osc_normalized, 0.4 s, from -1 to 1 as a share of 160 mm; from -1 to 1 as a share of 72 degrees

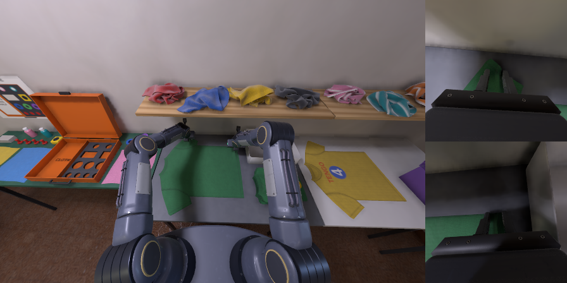R 688 -148 18, 50 -1 -86, -2 -100 0, 27. L 765 174 17, 51 -1 -86, -2 -100 0, 29. Base. Head 0 48. Camera 52 0 774, 67 0 -74, 0 -100 0

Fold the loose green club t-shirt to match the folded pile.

[-0.003, 0.020, 0.000, 0.004, 0.005, -0.001, 0.68, 0.000, 0.000, 0.000, 0.000, 0.006, 0.002, 0.66, 0.000, 0.000, 0.000, 0.000, 0.000]
